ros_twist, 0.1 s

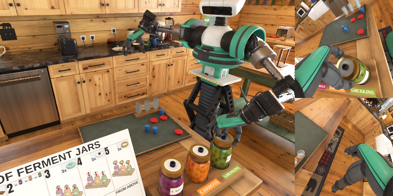R 433 -214 1271, -1 0 -100, 100 -7 -1, 96, tips 15 -12 123, 21 106 124, 4 106 125, -13 107 122, -28 104 102. L 413 446 1079, 0 0 -100, -42 91 0, 72, tips 16 -4 124, 25 -91 125, 7 -91 125, -10 -42 56, -22 -42 51. Base. Camera 967 780 1547, -47 -75 -46, -85 53 1

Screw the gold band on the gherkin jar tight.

right_twist: {linear: {x: 0.000, y: 0.000, z: 0.000}, angular: {x: 0.00, y: 0.00, z: 0.00}}
right_gripper: {position: 0.096}
right_thumb: {thumb_x: 0.000, thumb_y: 0.000, thumb_z: 0.000}
right_index: {index_x: 0.000, index_y: 0.000, index_z: 0.000}
right_middle: {middle_x: 0.000, middle_y: 0.000, middle_z: 0.000}
right_ring: {ring_x: 0.000, ring_y: 0.000, ring_z: 0.000}
right_little: {little_x: 0.000, little_y: 0.000, little_z: 0.000}
left_twist: {linear: {x: -0.006, y: 0.000, z: -0.001}, angular: {x: 0.06, y: -0.02, z: 1.91}}
left_gripper: {position: 0.079}
left_thumb: {thumb_x: 0.000, thumb_y: 0.000, thumb_z: 0.000}
left_index: {index_x: -0.010, index_y: 0.013, index_z: 0.000}
left_middle: {middle_x: 0.000, middle_y: 0.011, middle_z: 0.000}
left_ring: {ring_x: 0.000, ring_y: 0.000, ring_z: 0.000}
left_little: {little_x: -0.006, little_y: 0.011, little_z: 0.024}
cmd_vel: {linear: {x: 0.000, y: 0.000}, angular: {z: 0.00}}
